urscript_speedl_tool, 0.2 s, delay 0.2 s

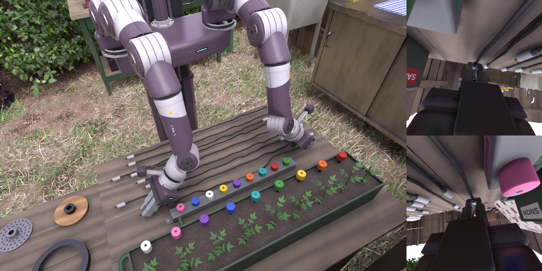R -214 671 366, -61 73 -29, 40 -3 -91, 11. L 344 670 618, 64 71 30, -42 0 91, 11. Base. Camera 706, -5 70 71, 100 6 0

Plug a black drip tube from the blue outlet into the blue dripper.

speedl(in_tool([-0.026, 0.017, -0.111, -0.14, 0.49, 0.50]), a=5) # right
rq_move(255) # right
speedl(in_tool([0.000, -0.027, -0.179, -0.09, 0.59, -0.24]), a=5) # left
rq_move(255) # left
set_base([0.000, 0.000, 0.00])
